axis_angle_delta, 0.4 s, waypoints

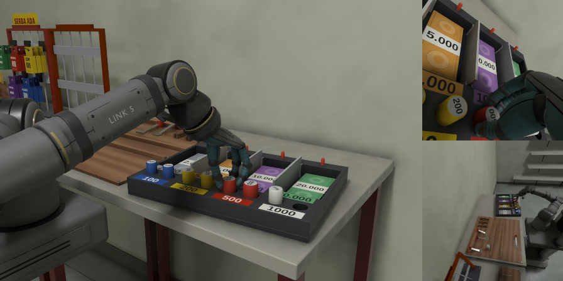R 296 -293 51, 0 -1 -100, 92 -39 1, 19, tips 11 26 106, 20 57 107, 3 59 107. Base. Camera -235 -670 324, 76 59 -29, 61 -79 -1

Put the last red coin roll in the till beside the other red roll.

position: 0.0 0.0 0.0; gripper: 2.4; thumb: 0.0 -0.3 0.0; index: 0.0 0.3 0.0; middle: 0.0 0.3 0.0
base: 0.0 0.0 0.0
